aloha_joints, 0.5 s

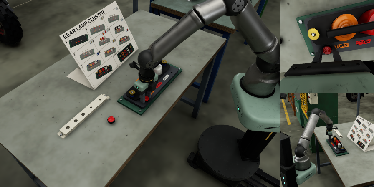R joints -8 38 8 93 -6 49 56, 587 129 40, 1 0 -100, -61 -79 -1, 32. Torso joints 461. Base. Camera 566 835 810, 5 -69 -73, -100 -7 1
[-0.132, 0.666, 0.140, 1.617, -0.112, 0.861, 0.974, 0.29, 0.461, 0.000, 0.000, 0.000]

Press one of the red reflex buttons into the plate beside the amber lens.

[-0.135, 0.663, 0.139, 1.623, -0.112, 0.858, 0.976, 0.48, 0.461, 0.000, 0.000, 0.000]
